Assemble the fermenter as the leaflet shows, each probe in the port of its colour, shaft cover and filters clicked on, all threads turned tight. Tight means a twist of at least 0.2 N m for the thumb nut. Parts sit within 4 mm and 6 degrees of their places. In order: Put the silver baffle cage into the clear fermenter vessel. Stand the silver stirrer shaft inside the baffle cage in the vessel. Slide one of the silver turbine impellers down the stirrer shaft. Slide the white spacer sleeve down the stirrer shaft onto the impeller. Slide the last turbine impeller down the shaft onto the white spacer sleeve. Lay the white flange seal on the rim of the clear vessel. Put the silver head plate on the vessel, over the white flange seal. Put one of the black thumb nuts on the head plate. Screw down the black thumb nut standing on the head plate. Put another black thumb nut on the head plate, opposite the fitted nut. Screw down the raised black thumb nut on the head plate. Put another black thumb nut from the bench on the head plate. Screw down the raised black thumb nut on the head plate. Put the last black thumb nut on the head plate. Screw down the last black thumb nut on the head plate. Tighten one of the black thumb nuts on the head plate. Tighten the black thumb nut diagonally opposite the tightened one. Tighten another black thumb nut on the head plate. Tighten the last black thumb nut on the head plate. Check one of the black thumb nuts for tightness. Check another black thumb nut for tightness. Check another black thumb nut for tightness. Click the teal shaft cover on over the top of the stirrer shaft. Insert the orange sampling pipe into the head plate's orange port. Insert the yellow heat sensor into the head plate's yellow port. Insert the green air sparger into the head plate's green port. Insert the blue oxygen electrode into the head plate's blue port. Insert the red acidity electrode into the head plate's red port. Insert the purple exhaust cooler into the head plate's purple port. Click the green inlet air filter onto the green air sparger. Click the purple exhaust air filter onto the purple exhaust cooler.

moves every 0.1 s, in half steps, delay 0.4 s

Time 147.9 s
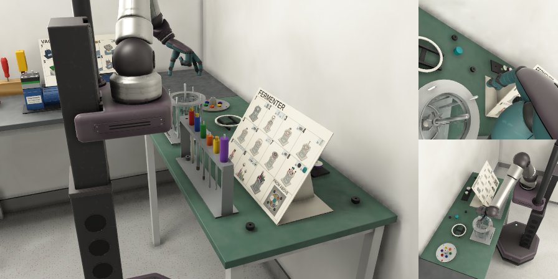C526 R475612633503598478600496495096t515488623i523602626m506606625r490540566l479539560e445503576

hold
hold
hold
hold
hold
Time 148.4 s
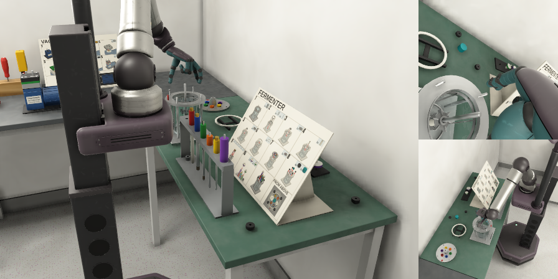C526 R475619633503598478600496495096t515488623i523602626m506606625r490540566l479539560e445512575

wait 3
R501476498500496500500t500508502i501498500m500496500
R507456501502490501500t500518502i501491500m500488500
R523444503503474503500
R541450507505456504500t500511500i500495499m500489500
R555470509506440502500t500510500i500493499m500488500
R562492512507432504500t500511500i500490500m500488500
R565508512507428504500t500511500i500490500m500488500
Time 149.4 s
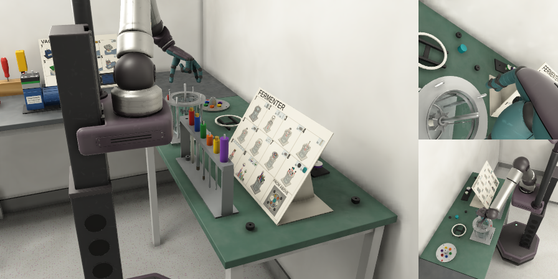C526 R475617633503598478600496497089t515496624i524597627m506601626r490540566l479539560e445511573

R564516514508428506500t500509500i500489500m500488500
R565518512508426506500t500509500i500489500m500488500
R565520512508426506500t500509500i500487500m500488500
R565520512508426506500t500503500i500494500m500494500
R565522512508428506500t500504500i500494500m500496500
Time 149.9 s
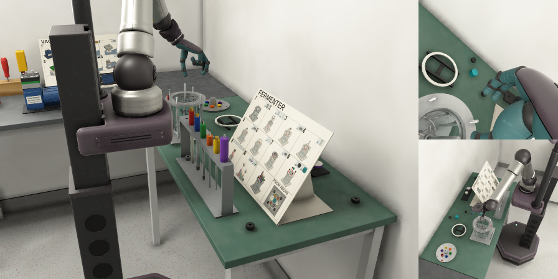C526 R485612636507598483595498532053t515515625i524583626m506582626r490540566l479539560e450504564

R565522512506428508500t501506499i500495499m500497499r500500499l500500499
R566522511504428508500t500503500i500497500m500499500r499500500
R565520512504430508500t500501500i500499500
R565516512505434507500e679548443
R564516514506434508500e695572430
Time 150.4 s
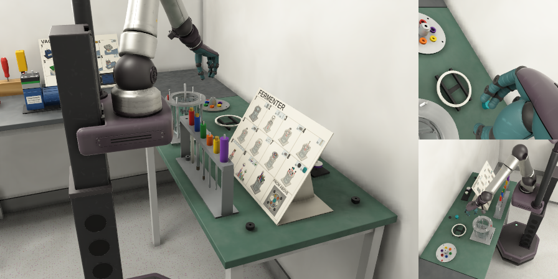C526 R498616639509599491568500573029t515524625i524569626m506568626r490540566l479539560e459503560

R565518515505432509500r501500500e705604418
R567522516504430511500
R571530517505428512500
R568552515505434512500
R564580511505440509500
